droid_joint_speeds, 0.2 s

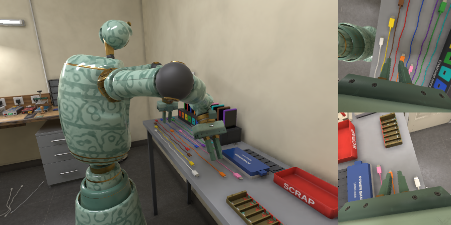R joints 126 72 -134 126 -155 118 -74, 389 -449 74, -2 -54 -84, -100 1 1, 17. L joints 109 9 -106 111 -118 103 -22, 377 26 74, -2 20 -98, 100 0 -2, 21. Torso joints 249. Base. Camera 35 -956 406, 33 91 -26, 93 -35 -4

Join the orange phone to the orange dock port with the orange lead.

[-0.42, -0.17, 0.07, -0.28, 0.05, -0.41, 0.29, 0.84, -0.20, -0.07, -0.15, -0.40, -0.12, -0.15, -0.21, 0.81, -0.001, 0.000, 0.000, 0.00]
